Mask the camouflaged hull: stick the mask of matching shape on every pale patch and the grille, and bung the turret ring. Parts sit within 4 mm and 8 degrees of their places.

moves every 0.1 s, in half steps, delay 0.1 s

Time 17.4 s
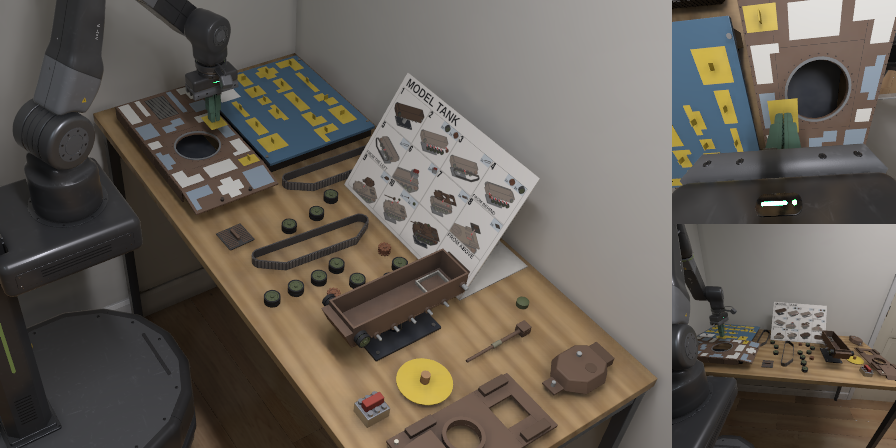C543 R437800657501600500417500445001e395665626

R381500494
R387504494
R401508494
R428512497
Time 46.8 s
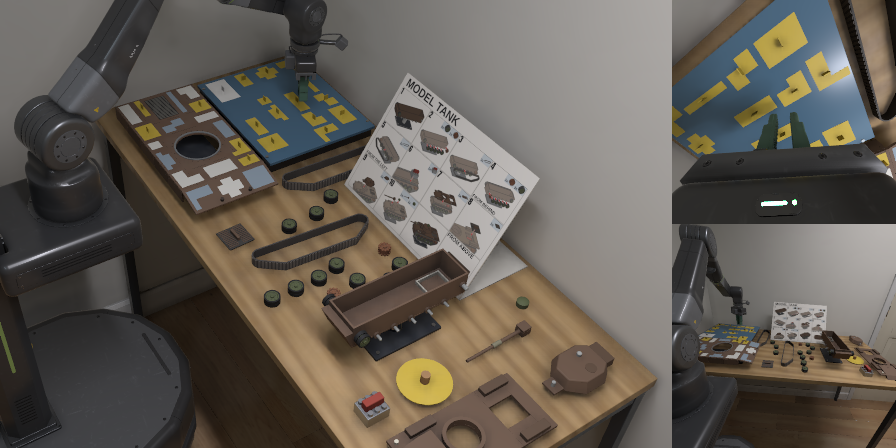C543 R496802691499600500525500403017e431697650

R555520565501450498500
R532528540501468498500
R515532519503484499500
R505532504
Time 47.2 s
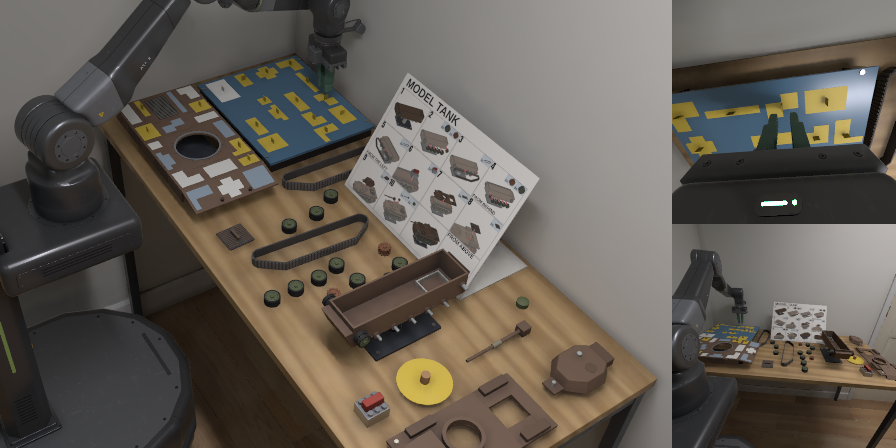C543 R506806703500600499553500415017e436708656

R500528500
R498522499
R498514499
hold
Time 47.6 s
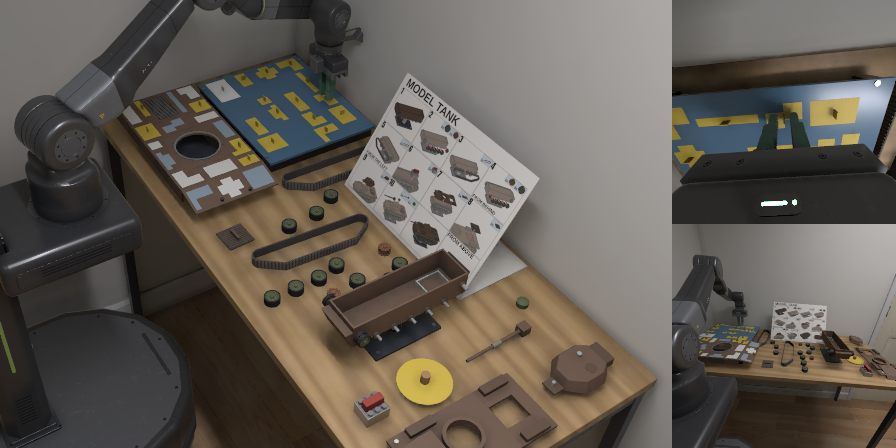C543 R507812704500600500555500417017e437712658

R499500497
hold
hold
R498498499500500500483
hold
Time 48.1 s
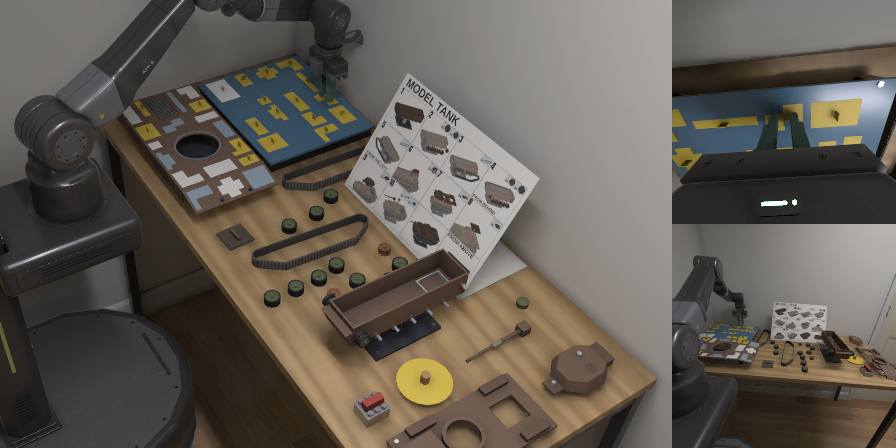C543 R507813704500600500555500417017e437713658

hold
hold
R499494497
R499482497
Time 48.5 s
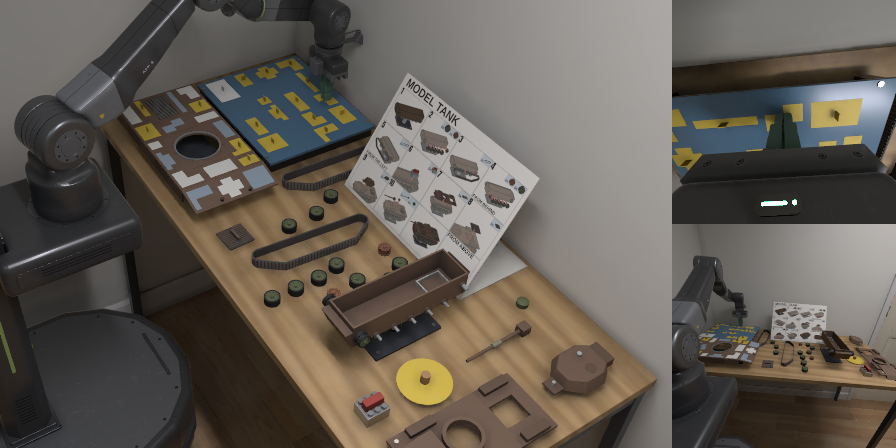C543 R507813704500600500555500417001e437712658

R496468498
R491454496500504500500
R477446489500512500500
R450450476500526500500
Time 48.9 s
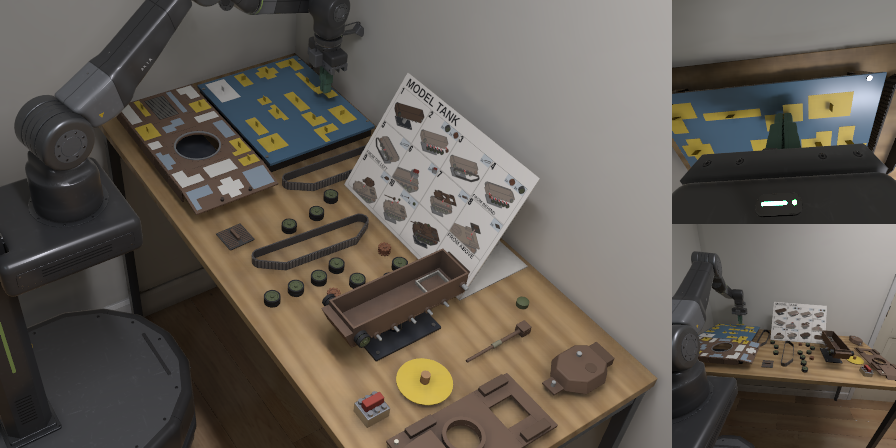C543 R504805703500600500552500414001e434706656

R420464464500538500500
R398480453500548500500
R386492447500556500500
R380498444499560502500
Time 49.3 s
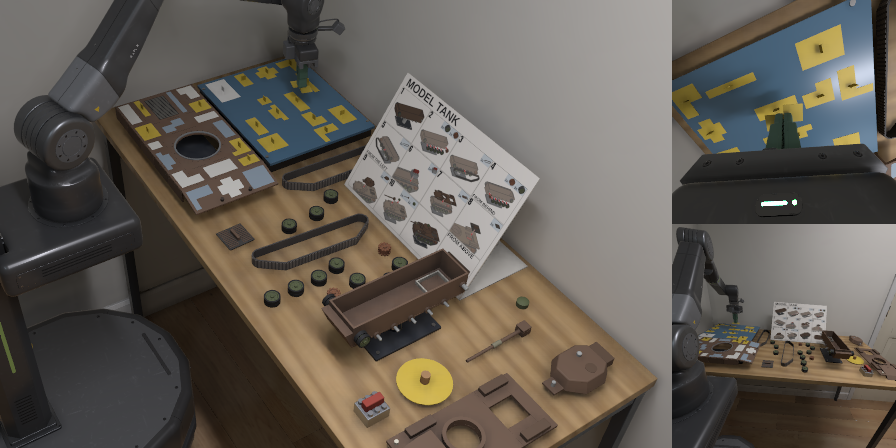C543 R488800695500600501526500403001e425693650

R380498444499560502500
R380498444499560502500
R378498444499560502500
R379500442500558500500
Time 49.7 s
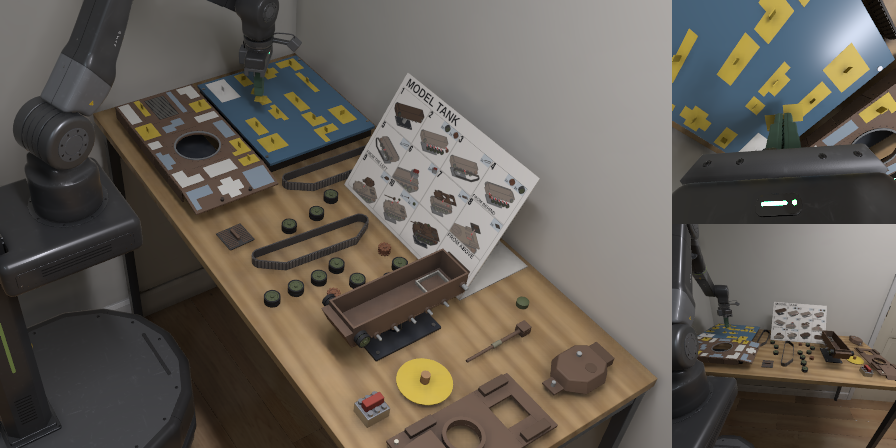C543 R462800684500600500481500402001e411678643

R380500444500558500500
R380498444499560502500
R382498445499560502500
R386502447500556500500
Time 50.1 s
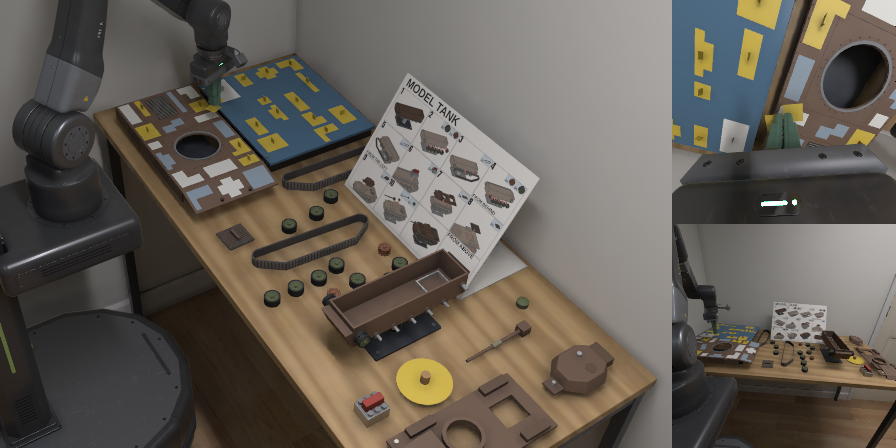C543 R433800671500600500437500422001e393667632

R397506450500552500500
R424512463499538502500
R453514477499524502500
R478516490499512502500
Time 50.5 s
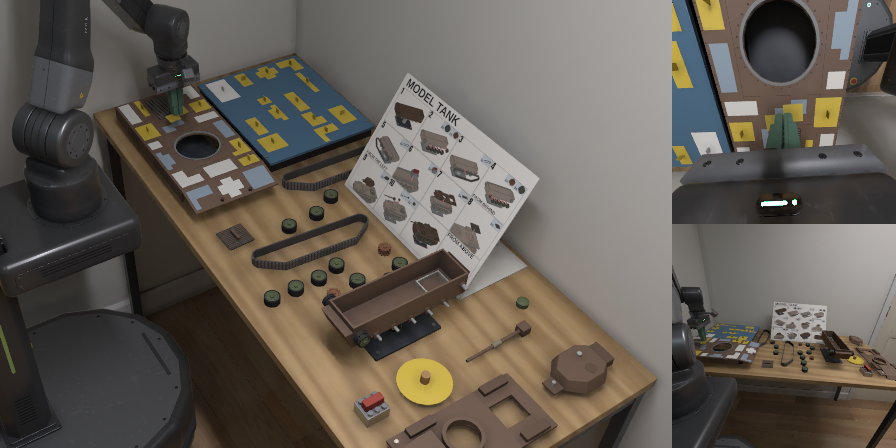C543 R417802663501600500419500442001e385664628

R493516497
R500512500
R500508500
hold
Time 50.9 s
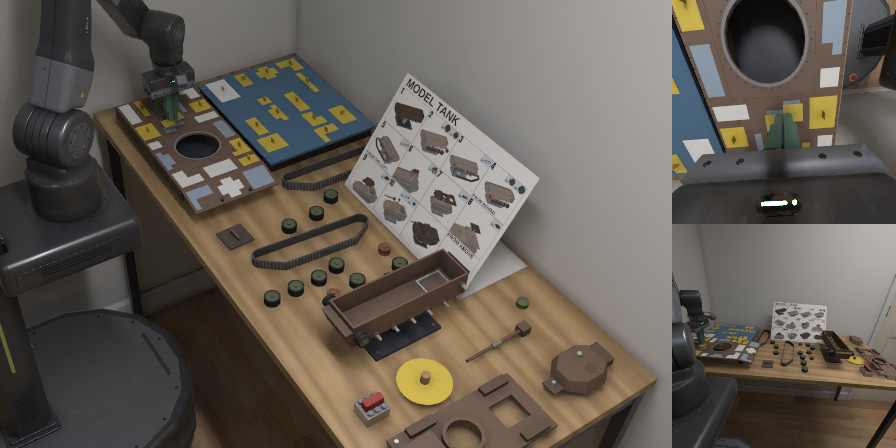C543 R415805662500600499417500445001e385665631

hold
R501500498
R502506496502500501500
R502512496
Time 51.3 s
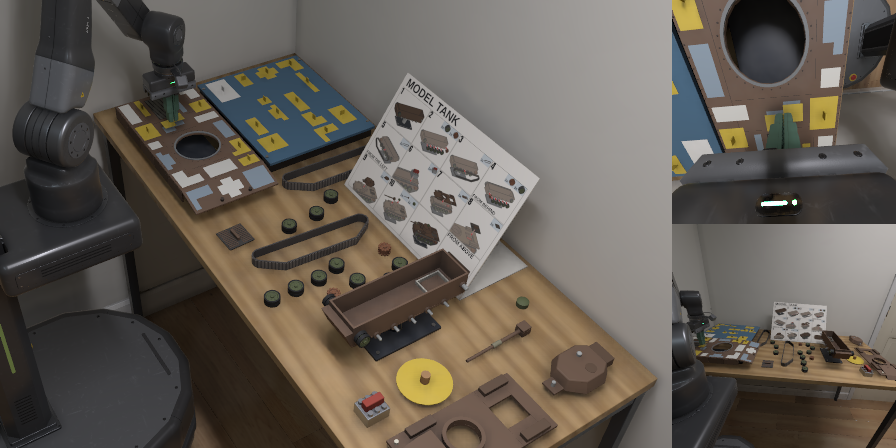C543 R416805662500600500417500445001e386665631

R502516496502500501500
R501516498
R501512498
R501506498
